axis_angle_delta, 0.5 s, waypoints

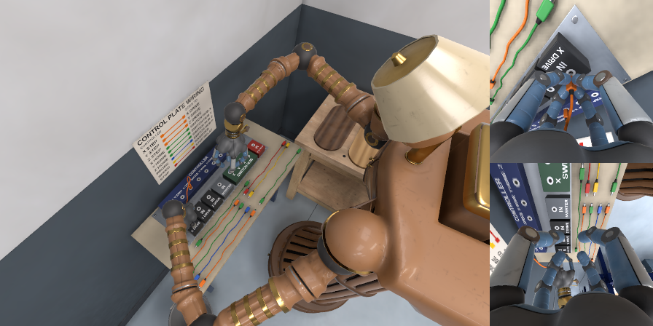R 596 42 289, 2 21 -98, -64 75 14, 42, tips 0 -31 179, 31 0 179, 0 31 179, -31 0 179. L 689 311 90, 17 -17 -97, 12 98 -15, 9, tips 0 15 177, 15 1 178, 0 -14 178, -14 1 178. Base. Camera 230 510 1221, 28 -46 -84, -86 -50 -1

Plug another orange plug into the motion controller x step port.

right position: 0.0 0.0 0.0; rotation: -0.34 0.77 0.54 0.2; gripper: 4.2; thumb: 0.0 0.1 0.0; index: 0.0 0.0 0.0; middle: 0.0 0.0 0.0; ring: 0.0 0.0 0.0
left position: 0.0 0.0 -1.9; rotation: 0.48 0.29 -0.83 0.2; gripper: 0.0; thumb: 0.2 -3.0 -2.3; index: -4.2 0.1 -3.6; middle: -0.4 4.0 -3.3; ring: 3.7 0.2 -2.8
base: 0.0 0.0 0.0
